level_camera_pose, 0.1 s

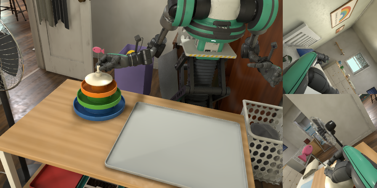R -149 458 912, -60 20 -78, -79 1 61, 0, tips 16 36 124, 16 57 126, 6 44 68, -10 40 60, -21 40 54. L 520 397 853, -85 -17 -50, -51 4 86, 96, tips 15 12 123, 21 -106 124, 4 -106 125, -13 -107 122, -28 -104 102. Base. Camera 655, 4 54 84, 100 -7 0
R463615478440520422421501561000t500500500i500500500m500500500r500500500l500500500 L630599463415483450449504586096t500500500i500500500m500500500r500500500l500500500 B500500500

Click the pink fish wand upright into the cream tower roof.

Rt504532484i507467482m500500497r500501497l500501498
